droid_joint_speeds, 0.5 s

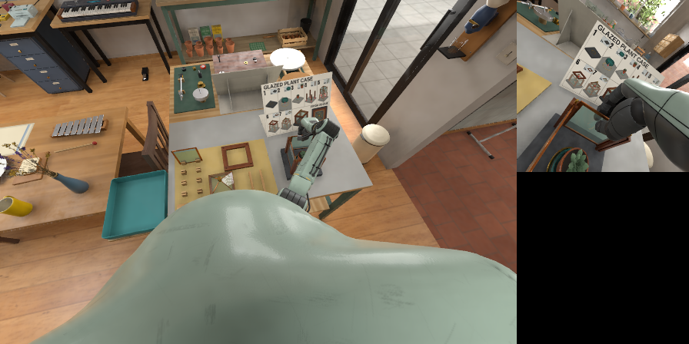R joints 43 28 73 25 -67 -38, 637 -385 153, 8 -1 -100, 99 -13 8, 0, tips 19 47 148, 31 63 150, 7 64 149, -13 51 67. Torso joints 773. Camera 93 -15 934, 45 -11 -89, -23 -97 0

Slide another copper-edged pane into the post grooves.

[0.00, 0.00, -0.09, 0.02, 0.08, -0.04, 1.00, -0.006, -0.036, 0.014, 0.004, 0.016, 0.008, 0.001, 0.015, 0.009, 0.000, 0.000, 0.000, 0.000]
